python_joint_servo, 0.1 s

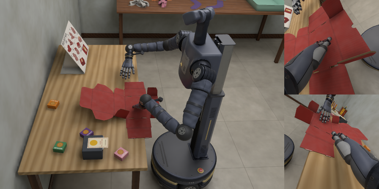R joints 6 53 -8 89 106 -77 -75, 432 -326 815, -1 29 -96, 27 92 28, 30, tips 55 104 74, 27 143 96, 4 153 102, -18 145 97, -40 123 85. L joints 28 41 -53 117 61 -72 -25, 375 100 786, -4 14 -99, -14 98 14, 28, tips 55 -104 74, 27 -141 100, 4 -153 102, -18 -145 97, -40 -123 85. Torso joints 684. Base. Camera 607 1453 2069, -12 -77 -62, -99 12 4
right.servo_j([0.105, 0.931, -0.140, 1.555, 1.854, -1.349, -1.315])
right.gripper.move(0.030)
right.move_thumb(0.055, 0.104, 0.074)
right.move_index(0.027, 0.143, 0.096)
right.move_middle(0.004, 0.153, 0.102)
right.move_ring(-0.018, 0.145, 0.097)
right.move_little(-0.040, 0.123, 0.085)
left.servo_j([0.497, 0.717, -0.922, 2.035, 1.059, -1.264, -0.438])
left.gripper.move(0.028)
left.move_thumb(0.055, -0.104, 0.074)
left.move_index(0.027, -0.141, 0.100)
left.move_middle(0.004, -0.153, 0.102)
left.move_ring(-0.018, -0.145, 0.097)
left.move_little(-0.040, -0.123, 0.085)
torso.move(0.684)
base.move(0.000, 0.000, 0.000)

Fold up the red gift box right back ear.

right.servo_j([0.307, 0.853, -0.248, 1.354, 1.767, -1.395, -1.357])
right.gripper.move(0.029)
right.move_index(0.027, 0.144, 0.096)
right.move_middle(0.004, 0.154, 0.101)
right.move_little(-0.040, 0.122, 0.086)
left.servo_j([0.511, 0.704, -0.941, 2.017, 1.037, -1.305, -0.419])
left.gripper.move(0.013)
left.move_thumb(0.055, -0.105, 0.074)
left.move_index(0.027, -0.144, 0.096)
left.move_middle(0.003, -0.136, 0.117)
left.move_ring(-0.017, -0.144, 0.098)
